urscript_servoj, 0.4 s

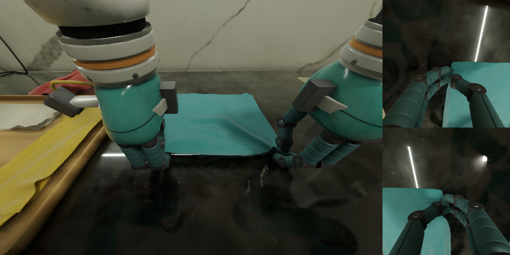R joints 76 62 -82 133 68 -78 -90, 328 -163 871, 12 0 -99, -99 -1 -12, 0, tips 0 -5 146, 12 3 146, -12 5 148. L joints 98 41 -100 125 -105 66 108, 322 56 870, 11 -1 -99, 99 1 11, 0, tips 0 5 145, 12 -1 147, -12 -2 148. Torso joints 488. Base. Head 0 42. Camera 192 0 1052, 74 0 -67, 0 -100 0
servoj([1.3199, 1.0803, -1.4308, 2.3226, 1.1906, -1.3573, -1.5759]) # right
rq_move(255) # right
set_thumb([0.000, -0.005, 0.146]) # right
set_index([0.012, 0.003, 0.146]) # right
set_middle([-0.012, 0.005, 0.148]) # right
servoj([1.7141, 0.7144, -1.7528, 2.1759, -1.8366, 1.1474, 1.8793]) # left
rq_move(255) # left
set_thumb([0.000, 0.005, 0.145]) # left
set_index([0.012, -0.001, 0.147]) # left
set_middle([-0.012, -0.002, 0.148]) # left
set_torso([0.488])
set_base([0.000, 0.000, 0.0000])
set_head([-0.0005, 0.7342])

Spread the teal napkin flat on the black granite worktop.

servoj([1.3204, 1.0851, -1.4295, 2.3294, 1.1925, -1.3588, -1.5737]) # right
set_thumb([0.000, 0.014, 0.136]) # right
set_index([0.012, -0.008, 0.140]) # right
set_middle([-0.012, -0.012, 0.140]) # right
servoj([1.7163, 0.7156, -1.7507, 2.1826, -1.8356, 1.1504, 1.8846]) # left
set_thumb([0.000, -0.011, 0.137]) # left
set_index([0.012, 0.012, 0.140]) # left
set_middle([-0.012, 0.012, 0.140]) # left
